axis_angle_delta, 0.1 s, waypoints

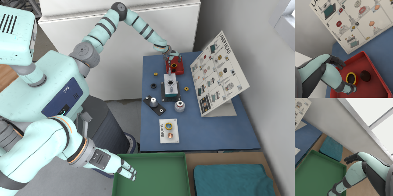R 480 -138 351, 0 0 -100, 100 0 0, 81, tips 13 -10 103, 18 89 104, 3 90 105. L 404 624 56, -1 0 -100, -71 -70 0, 57, tips 13 -4 105, 18 -74 106, 3 -74 106. Base. Camera 636 -160 801, -32 48 -82, 91 41 -11

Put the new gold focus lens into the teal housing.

right position: 0.0 0.0 0.0; rotation: 0.68 -0.73 0.02 0.1
left position: 2.1 -7.9 8.8; rotation: -0.73 0.66 -0.19 0.2; gripper: 6.6; thumb: 0.0 0.4 0.0; index: 0.0 -0.5 0.0; middle: 0.0 -0.5 0.0
